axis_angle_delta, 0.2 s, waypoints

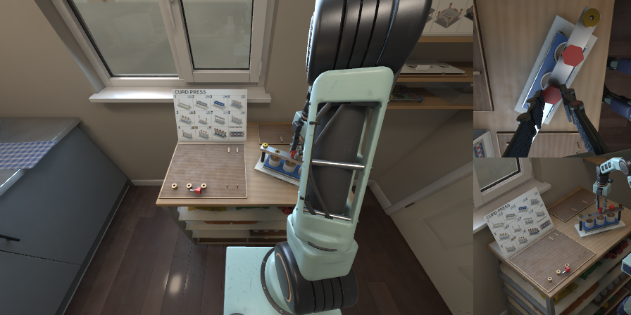R 482 -125 1045, 0 -1 -100, -97 -26 0, 30. Base. Camera -2 136 1561, 65 0 -76, 1 -100 0

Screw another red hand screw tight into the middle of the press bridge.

position: -0.1 0.0 -0.1; rotation: 0.00 -0.01 -1.00 40.4; gripper: 2.0
base: 0.0 0.0 0.0
